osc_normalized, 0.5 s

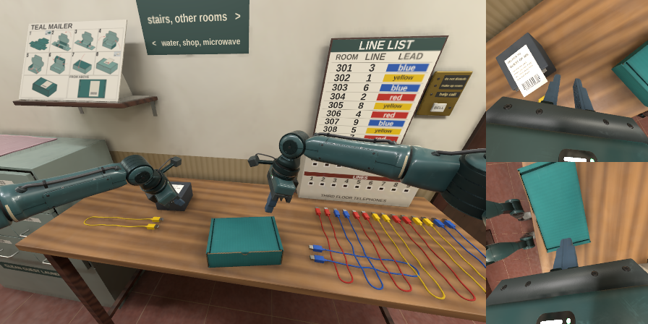R 522 -79 978, 2 23 -97, 100 1 2, 0. L 607 225 942, 50 -19 -85, -72 -64 -28, 26. Base. Head 0 27. Camera 121 0 1335, 89 0 -45, 0 -100 0

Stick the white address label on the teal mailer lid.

[0.040, -0.064, 0.024, 0.008, 0.020, 0.001, 1.00, 0.059, 0.216, 0.047, 0.345, -0.409, -0.241, 0.53, 0.000, 0.000, 0.000, 0.000, 0.000]
